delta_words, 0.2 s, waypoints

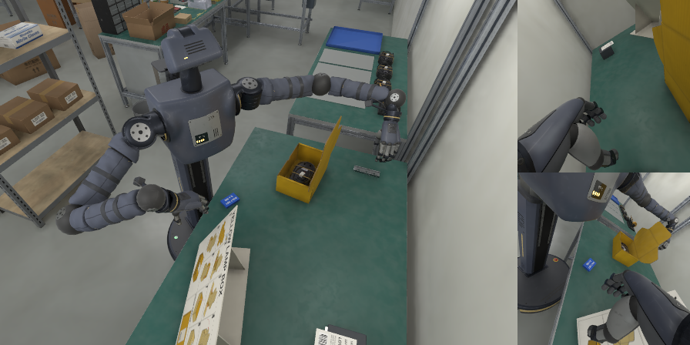R -214 813 576, 0 100 0, 67 0 74, 68, tips 15 5 124, 21 88 125, 4 88 125, -12 89 121, -27 87 110. L 504 806 890, -9 100 0, 8 0 100, 58, tips 15 -11 124, 21 -84 125, 4 -84 125, -13 -84 122, -27 -86 109. Base. Camera 1797, 2 72 69, 100 -2 0

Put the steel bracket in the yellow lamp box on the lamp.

R right 0 open 1t500500500i500500500m500500500r500500500l499504498 L right 7 down 41 away 25 cw 6 close 1t500500500i500500500m500500500r500500500 B500500500
